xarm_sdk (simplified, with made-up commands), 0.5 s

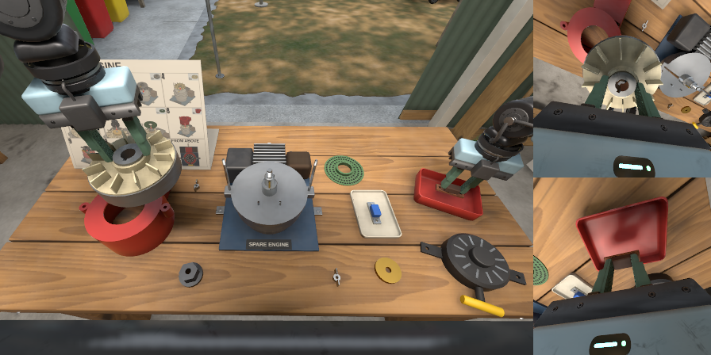R 524 -475 76, -2 0 -100, -41 -91 1, 31. L 447 230 278, 0 0 -100, 25 -97 0, 48. Base. Head 0 52. Camera 181 0 545, 62 0 -79, 0 -100 0
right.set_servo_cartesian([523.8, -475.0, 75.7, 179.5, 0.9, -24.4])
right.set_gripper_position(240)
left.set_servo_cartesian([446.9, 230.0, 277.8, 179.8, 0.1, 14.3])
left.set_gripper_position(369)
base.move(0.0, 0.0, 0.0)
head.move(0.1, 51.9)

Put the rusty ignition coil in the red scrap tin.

right.set_servo_cartesian([525.7, -488.9, 29.8, 179.4, 0.2, -25.0])
right.set_gripper_position(149)
left.set_servo_cartesian([446.5, 230.2, 280.3, 179.8, 0.0, 14.4])
left.set_gripper_position(249)
base.move(-0.1, 0.2, 0.0)
